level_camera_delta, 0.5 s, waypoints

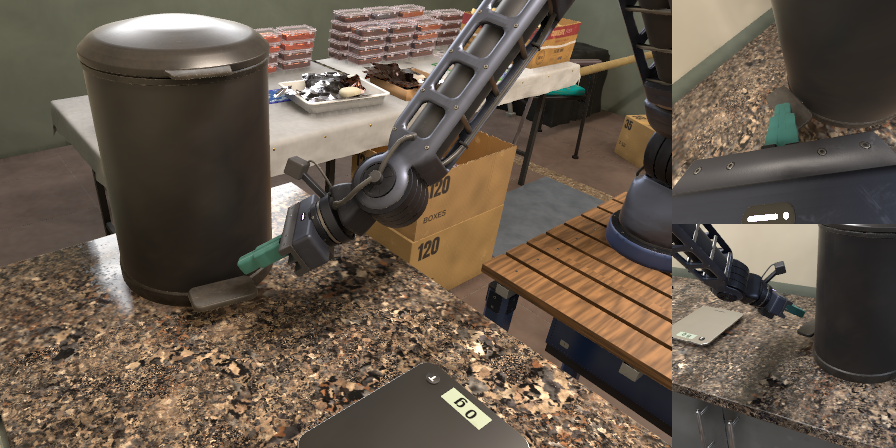R -103 440 613, -83 56 3, 4 0 100, 0. Camera 537, 2 52 85, 100 -4 0

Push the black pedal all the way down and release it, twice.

R479539501500500500500
